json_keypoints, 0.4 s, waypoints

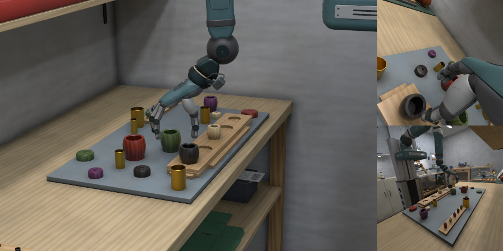R 487 163 104, 0 0 -100, 95 33 0, 71, tips 15 4 125, 24 90 125, 6 90 125. Base. Camera -90 1494 623, 36 -88 -33, -93 -37 -2
{"arm": {"points": [486.7, 163.2, 224.1, 443.8, 148.2, 104.0, 530.1, 178.1, 104.2], "thumb": [14.8, 3.6, 124.6], "index": [23.8, 89.8, 125.4], "middle": [6.4, 90.2, 125.5]}, "base": [0.0, 0.0, 0.000]}

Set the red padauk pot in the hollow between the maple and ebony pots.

{"arm": {"points": [615.2, 141.7, 212.0, 570.5, 131.0, 91.9, 660.4, 151.7, 92.0], "thumb": [14.9, 3.0, 124.5], "index": [23.7, 89.8, 125.3], "middle": [6.3, 90.6, 125.5]}, "base": [-0.2, 0.0, 0.001]}
